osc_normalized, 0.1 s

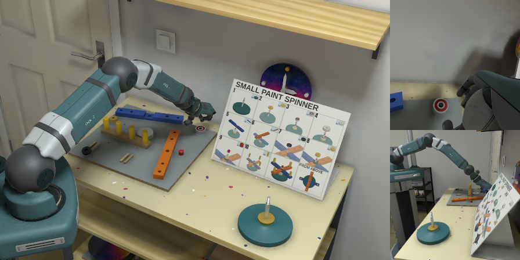R 626 493 81, -9 36 -93, 98 21 -1, 34, tips 15 13 110, 15 80 111, 6 44 74. Camera 171 -995 1135, 23 78 -57, 96 -27 2

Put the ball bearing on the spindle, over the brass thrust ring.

[0.024, 0.052, -0.067, -0.003, -0.001, 0.008, 0.30, 0.000, 0.000, 0.000, 0.000, 0.000, 0.000, 0.000, 0.000, 0.000]
